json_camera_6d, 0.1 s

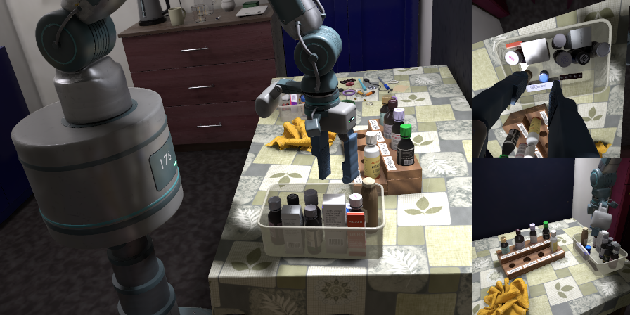R 184 29 953, 15 88 45, -75 -20 63, 41. Base. Camera 625, -15 -88 -45
{"arm": {"position": [0.184, 0.029, 0.953], "rotation": [-0.644, 0.433, -0.631, -0.750, -0.196, 0.631], "gripper": 0.041}, "base": [0.000, 0.000, 0.000]}

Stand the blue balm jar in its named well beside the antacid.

{"arm": {"position": [0.183, 0.033, 0.956], "rotation": [-0.644, 0.433, -0.630, -0.750, -0.196, 0.632], "gripper": 0.041}, "base": [0.000, 0.000, 0.000]}
